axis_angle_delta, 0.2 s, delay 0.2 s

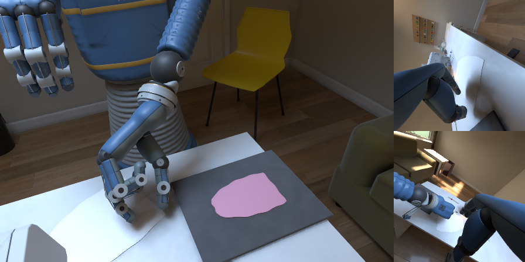R 690 -230 1062, 0 0 -100, 100 0 0, 154, tips 26 -17 196, 37 167 199, 7 168 200, -22 168 194. L 930 -141 809, 69 3 -72, -6 100 -1, 26, tips 27 -39 198, 28 -111 200, 10 -70 120, -18 -64 106. Camera 1330 -139 1285, -76 25 -60, 36 93 -7

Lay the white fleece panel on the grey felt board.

right position: 0.0 0.0 0.0
left position: 0.2 0.0 -1.1; rotation: -0.03 -0.50 0.86 0.3; gripper: 2.3; thumb: 0.0 -0.4 -0.1; index: 0.0 0.4 0.0; middle: 0.0 0.0 -0.2; ring: 0.0 0.0 -0.1
